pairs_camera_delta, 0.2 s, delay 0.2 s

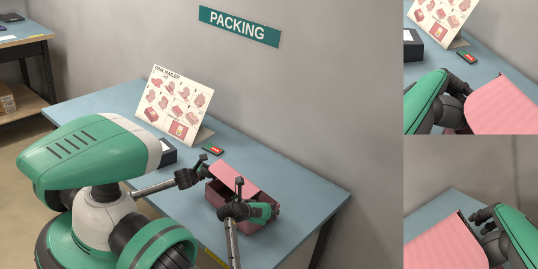R 216 258 1390, 13 6 99, 98 16 -14, 87, tips 15 -5 125, 22 97 127, 4 98 128, -13 84 124, -28 68 110. L 53 164 1515, 74 38 56, 32 52 -79, 0, tips 19 -42 123, 26 -57 127, 5 -43 119, -10 -43 56, -22 -42 51. Base. Camera 1911, 6 -84 -54

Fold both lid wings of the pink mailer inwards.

R: position x=-6 y=+3 z=-9 rotation rx=-1.6 ry=-0.4 rz=+0.2 grip=+9 thumb thumb_x=+0 thumb_y=-8 thumb_z=-3 index index_x=-1 index_y=+9 index_z=-3 middle middle_x=+0 middle_y=+9 middle_z=-2 ring ring_x=+0 ring_y=+24 ring_z=-3 little little_x=+0 little_y=+37 little_z=-8 | L: position x=+0 y=+0 z=+1 rotation rx=+0.1 ry=+0.5 rz=+0.3 thumb thumb_x=-8 thumb_y=-22 thumb_z=-11 index index_x=-5 index_y=+18 index_z=-7 middle middle_x=+0 middle_y=+0 middle_z=+0 ring ring_x=+0 ring_y=+0 ring_z=+0 little little_x=+1 little_y=+1 little_z=+1 | base forward=+0 left=+0 turn_left=+0.0
